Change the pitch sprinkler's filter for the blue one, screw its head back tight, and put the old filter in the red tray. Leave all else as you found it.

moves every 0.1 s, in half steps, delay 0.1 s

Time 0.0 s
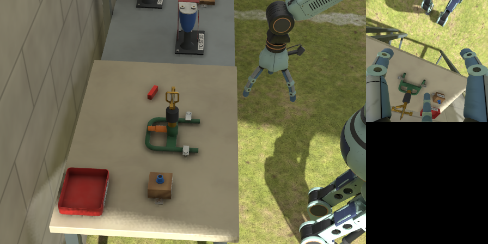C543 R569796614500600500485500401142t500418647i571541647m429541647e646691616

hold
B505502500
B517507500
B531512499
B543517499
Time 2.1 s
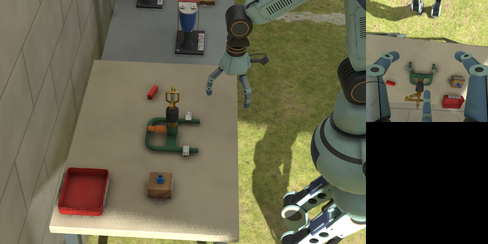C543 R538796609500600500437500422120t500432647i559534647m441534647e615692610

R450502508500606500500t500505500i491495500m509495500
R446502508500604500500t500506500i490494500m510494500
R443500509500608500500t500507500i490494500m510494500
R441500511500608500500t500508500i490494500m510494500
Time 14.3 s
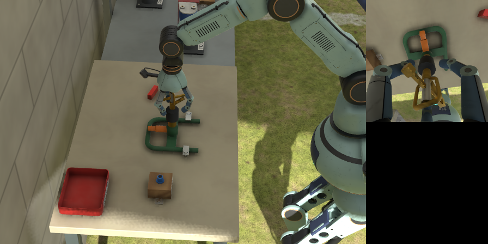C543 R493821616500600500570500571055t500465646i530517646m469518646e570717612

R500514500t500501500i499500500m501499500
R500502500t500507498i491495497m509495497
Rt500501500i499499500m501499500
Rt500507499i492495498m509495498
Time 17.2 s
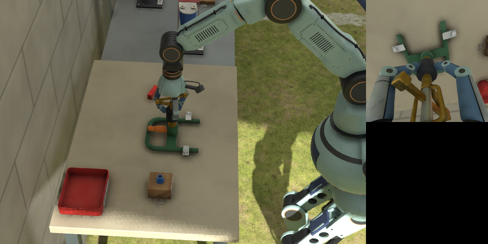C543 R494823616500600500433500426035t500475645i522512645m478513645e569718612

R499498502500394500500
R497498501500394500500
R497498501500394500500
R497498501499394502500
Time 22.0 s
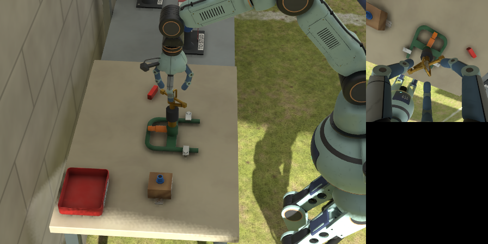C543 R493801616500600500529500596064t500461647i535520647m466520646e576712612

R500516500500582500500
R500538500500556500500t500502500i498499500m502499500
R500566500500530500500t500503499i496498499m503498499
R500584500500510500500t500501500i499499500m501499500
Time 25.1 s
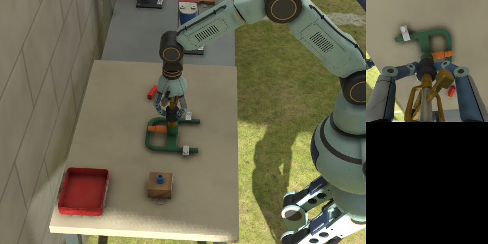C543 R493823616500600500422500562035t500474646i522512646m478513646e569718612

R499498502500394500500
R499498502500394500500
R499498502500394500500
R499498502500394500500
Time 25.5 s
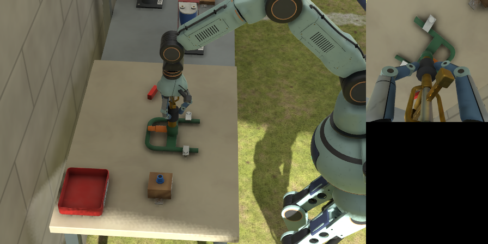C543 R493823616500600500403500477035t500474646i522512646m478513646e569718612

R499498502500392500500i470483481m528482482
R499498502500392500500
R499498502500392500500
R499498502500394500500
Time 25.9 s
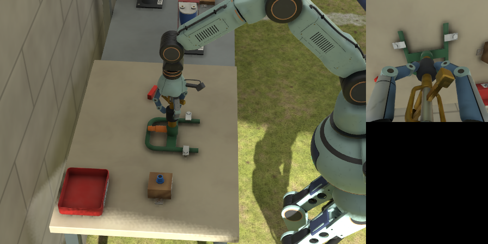C543 R494823616500600500449500414035t500474646i522512646m478513646e569718612

R499498502499394502500
R499498502499394502500
R499498502500394500500
R499498502500396500500
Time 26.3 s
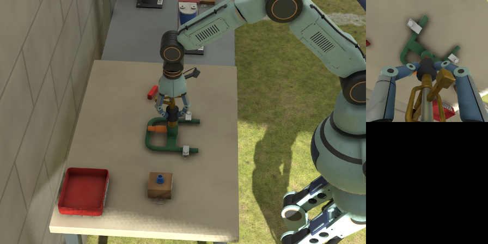C543 R494823616500600500526500404035t500475646i522512646m478513646e569718612

R499498502500394500500
R499498502500394500500
R497498501500396500500t500522490i473484483m526483484
R497496501500426500500t500510496i487492494m513492494
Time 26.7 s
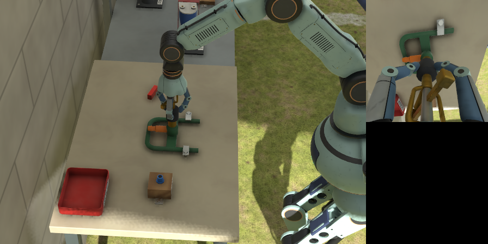C543 R494823616500600500587500451035t500475646i521513646m478513646e569718612

R499494502499468502500t500499500i501500500m500500501
Rt500497500i502501500m498501500
R500496500500500500500t500496500i503502500m497502500
Rt500487500i512506500m490505499
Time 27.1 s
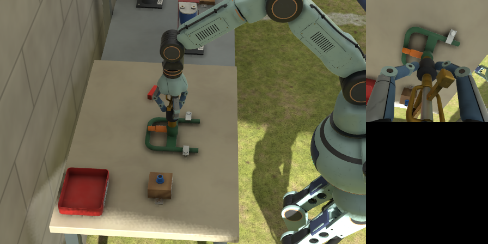C543 R493822616499600500596501474040t500473646i523514647m475515647e570717612

Rt500489500m489506499
R500500500m493504500
Ri503502500
R500496500500498500500
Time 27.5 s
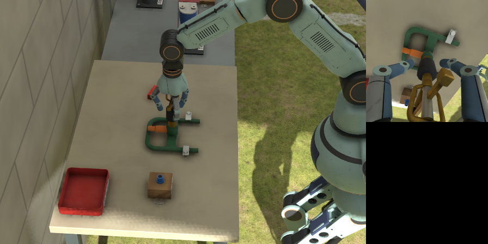C543 R493822616500600500596500473063t500461646i534520647m466520646e570717612

R500482500500492500500
R500462500500486500500
R500436500500490500500
R500418500500500500500
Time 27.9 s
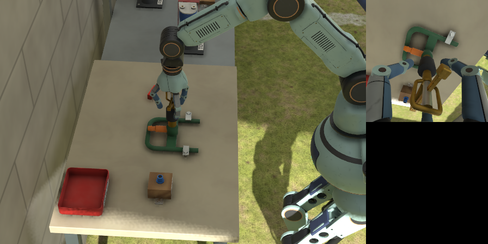C543 R493818616500600500598500479064t500461646i534520647m465520647e571716612

R500422500500516500500
R500440500500536500500
R500468500501566498500
R500490500499590497500
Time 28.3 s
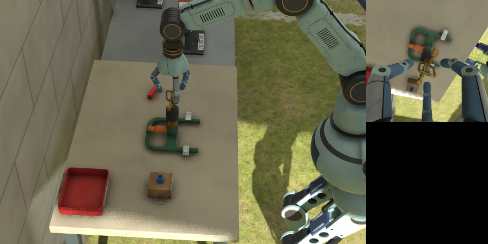C543 R494801616499600500592501461064t500460646i534520647m465520647e576711612

R498500499500600500500
R500502500500604500500
R500500500500602500500
R500500500500600500500
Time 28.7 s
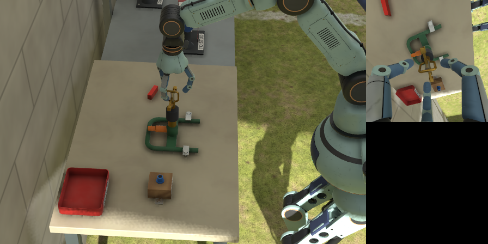C543 R494801616500600500549500413064t500460646i534520647m465520647e576711612

R500500500501602498500
R500500500501602498500
R500500500500604500500
R500500500500602500500
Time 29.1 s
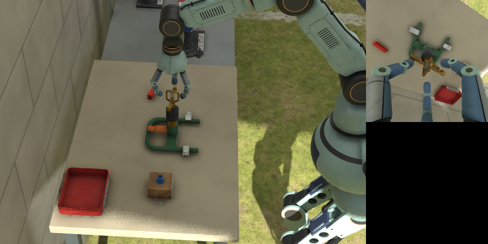C543 R494801616500600500475500403064t500460646i534520647m465520647e576711612

R500500500500602500500
R500502500500602500500
R500500500500604500500
R500500500500602500500
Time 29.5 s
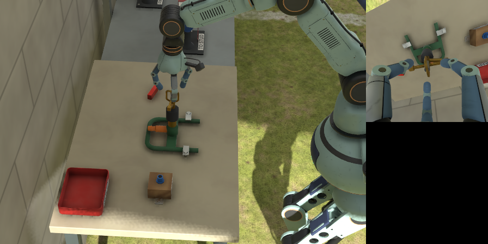C543 R494801616500600500410500457064t500460646i534520647m465520647e576711612

R500500500500602500500
R500500500500600500500
R500500500500602500500
R500500500500602500500
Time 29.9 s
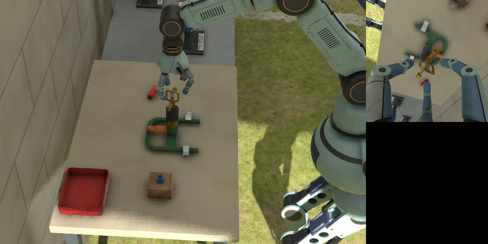C543 R494801616500600500403500522064t500460646i534520647m465520647e576711612

R500500500500602500500
R500500500500602500500
R500500500500602500500
R500500500500602500500
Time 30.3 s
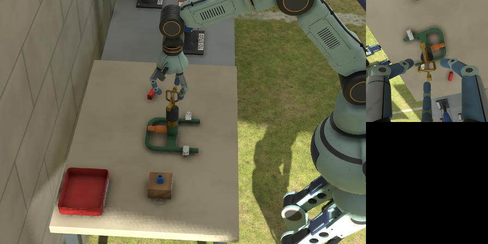C543 R494801616500600500445500584064t500460646i534520647m465520647e576711612

R500500500500600500500
R500500500500602500500
R500500500500604500500
R500506500500596500500
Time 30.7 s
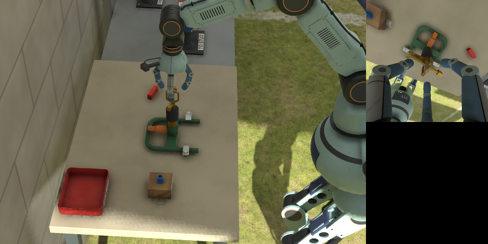C543 R494801616500600500529500596064t500460646i534520647m465520647e576711612

R500526500500572500500
R500550500500546500500i499499500m501499500
R500574500500522500500t500505499i493496498m506496498
R500584500t500504500i495497500m504497500
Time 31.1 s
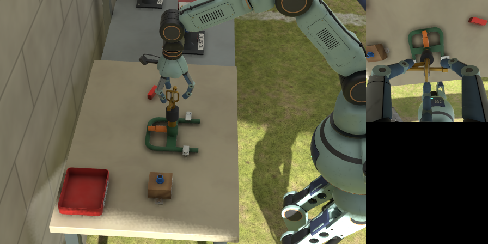C543 R494806616500600500568500573064t500460646i534520647m465520647e575713612

R502574501t500504500i496497500m504498500
R500552500t500503501i498498501m503499501
R500524500t500501500i498499500m501499500
R500508500t500508498i489494496m510494497
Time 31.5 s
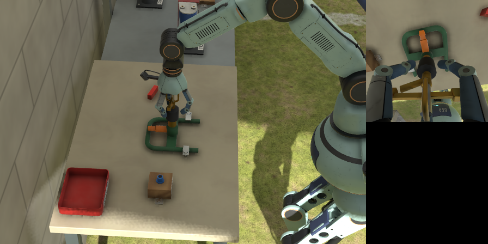C543 R493822616500600500570500571051t500466646i529516647m471517646e570717612

Rt500501500i498499500m501499500
Rt500506499i493496498m507496498
Rt500512496i485492494m515492494
Rt500521492i474485486m526485487
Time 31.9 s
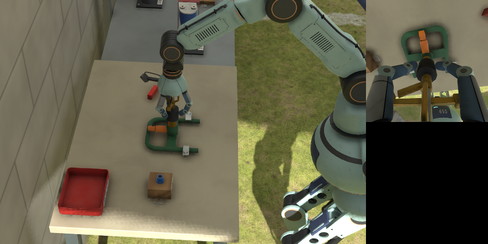C543 R493823616500600500570500571039t500471645i523513645m476514645e569718612

Rt500521491i473484484m527485485
R500498500500490500500
R500498500500450500500t500519491
R500498500500412500500i474485485
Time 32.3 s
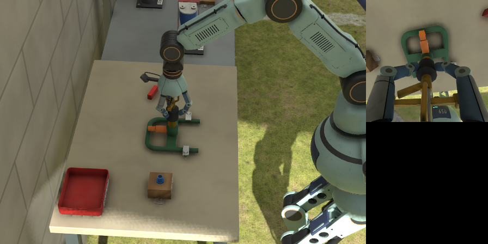C543 R493823616500600500565500576035t500474645i521512645m477513645e569718612

R500498500500396500500
R500498500500396500500
R500498500500394500500
R500498500500392500500
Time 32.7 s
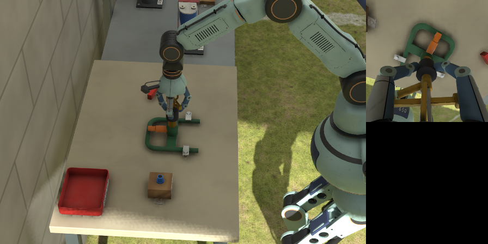C543 R493823616500600500493500600035t500474645i521512645m477513645e569718612

R502498501500394500500
R502498501500392500500
R502498501500392500500
R502498501500394500500
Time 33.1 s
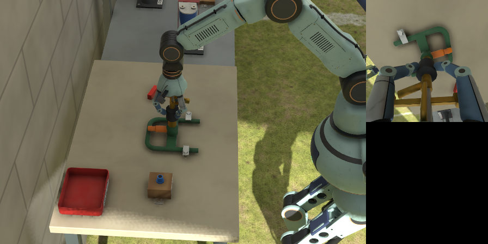C543 R493823616500600500424500564035t500474645i522512645m478513645e569718612

R502498501500392500500
R501498503500392500500
R501498503500394500500i473486484
R501498503500394500500
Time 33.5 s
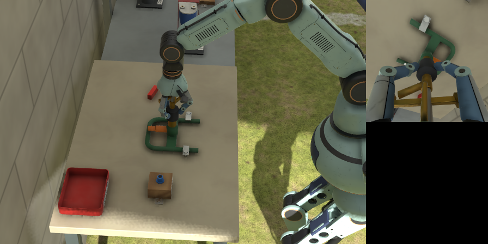C543 R493823616500600500401500490035t500474645i522512645m478513645e570717612

R501498503500392500500
R499498502500392500500
R499498502500394500500
R499498502500392500500
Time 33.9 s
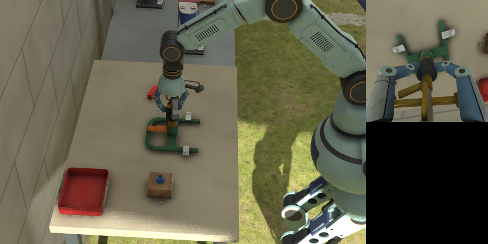C543 R494823616500600500438500421035t500474645i522512645m478513645e569718612

R499498502500392500500
R499498502499392502500
R499498502499396502500
R499498502500394500500
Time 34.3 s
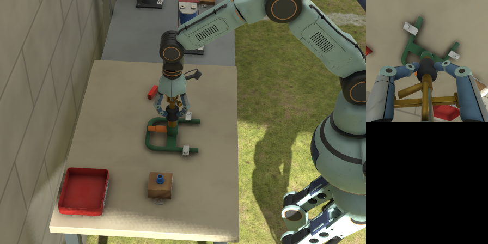C543 R494823616500600500504500400035t500474645i522512645m478513645e570717612

R499498502500392500500
R499498502499392502500
R499498502499394502500
R499498502500402500500t500513495i480490490m519489491
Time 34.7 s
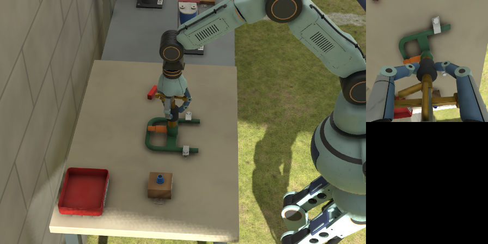C543 R494823616500600500581500441035t500474645i521513645m478513645e570717612

R499496502500442500500t500504499i494497498m506497498
R500494500500480500500t500499500i501500500m499501500
Rt500497500i503501500m498502500
Rt500495500i506503500m497502500
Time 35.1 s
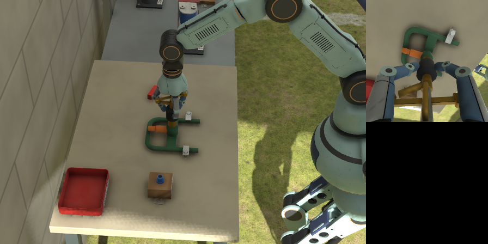C543 R494822616500600500596500474039t500472645i523514646m475514646e570717612

Rt500488500i512506500m491505500
Rt500490501i510505501
Rt500494501m494503501
R500496500t500498501
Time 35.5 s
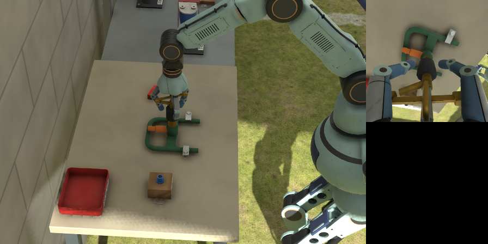C543 R494822616500600500596500473060t500461646i533519646m468519646e570717612

R500482500500494500500
R500462500500488500500m499500500
R500434500
R500416500500500500500
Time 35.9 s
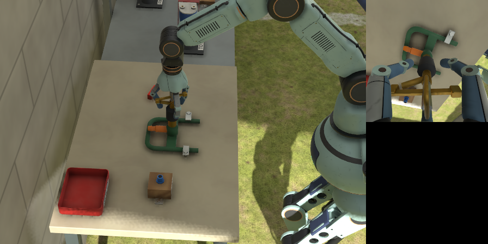C543 R494816616500600500598500478063t500460646i534519647m466520647e573715612

R500422500500516500500
R500440500500536500500
R498468499500566500500
R500492500500590500500
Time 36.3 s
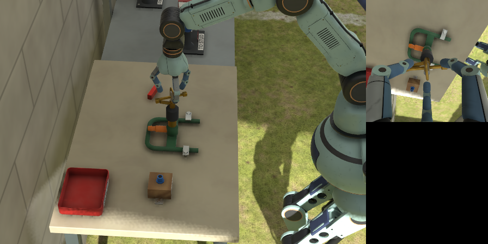C543 R494801616500600500594500466063t500460646i534519647m466520647e576711612

R500500500500600500500
R500500500501602498500
R500500500501604498500
R500502500500602500500
